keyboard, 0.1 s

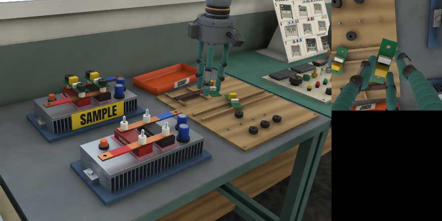R 142 387 926, 0 100 0, -25 0 -97, 44. Camera 494, 3 45 89, 100 -6 0

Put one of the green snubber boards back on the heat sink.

> a12 r6 s18 q2 x3
